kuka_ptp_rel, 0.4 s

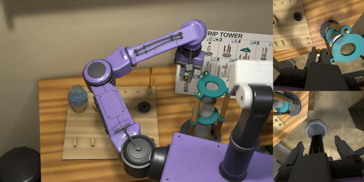R joints 146 41 68 122 101 104 -142, 342 -109 409, 0 0 -100, 0 -100 0, 94. L joints 101 47 95 100 -35 -128 97, 500 190 339, 0 0 -100, -5 -100 0, 18. Torso joints 813. Base. Camera -529 100 1377, 65 17 -74, 28 -96 2

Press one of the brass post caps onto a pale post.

R: PTP_REL {A1 0.03, A2 -0.01, A3 0.02, A4 -0.04, A5 0.02, A6 0.06, A7 -0.04}
L: PTP_REL {A1 4.50, A2 -15.51, A3 -1.12, A4 -10.26, A5 3.78, A6 -0.08, A7 5.81}
L: GRIP(8.0)
